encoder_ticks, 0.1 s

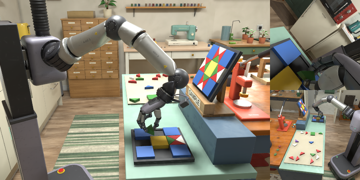R joints 133 40 -49 71 -5 -84 148, 226 -564 865, 0 1 -100, -87 48 0, 18, tips 13 23 104, 20 53 105, 6 55 105, -8 36 47. Torso joints 702. Base. Camera -212 -1082 1269, 55 76 -36, 81 -59 0
3564,2506,1493,2853,1991,1098,3734,18,13,23,104,20,53,105,6,55,105,-8,36,47,702,0,0,2048

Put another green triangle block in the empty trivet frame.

3546,2546,1484,2834,2002,1115,3738,3,15,35,101,19,46,103,5,51,103,-8,36,47,702,0,0,2048
